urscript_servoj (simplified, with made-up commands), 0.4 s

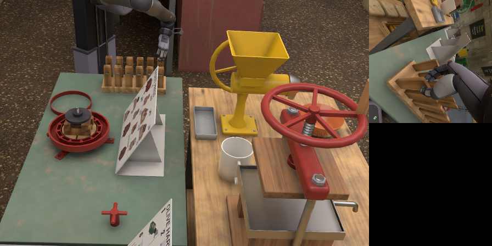R joints 103 17 54 115 -96 -95 150, 371 -77 146, -23 -14 -96, 51 -86 0, 20, tips 13 23 105, 20 56 106, 5 57 105, -8 34 55. Torso joints 828. Base. Camera 1346 -1772 1225, -34 72 -60, 88 47 6
servoj([1.7949, 0.2922, 0.9381, 2.0035, -1.6795, -1.6589, 2.6159])
rq_move(190)
set_thumb([0.013, 0.023, 0.105])
set_index([0.020, 0.056, 0.106])
set_middle([0.005, 0.057, 0.105])
set_ring([-0.008, 0.034, 0.055])
set_torso([0.828])
set_base([0.000, 0.000, 0.0000])

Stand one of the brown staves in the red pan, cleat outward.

servoj([1.7714, 0.2786, 0.9179, 1.9835, -1.7001, -1.6389, 2.6230])
rq_move(207)
set_thumb([0.013, 0.027, 0.105])
set_index([0.020, 0.052, 0.106])
set_middle([0.005, 0.053, 0.105])
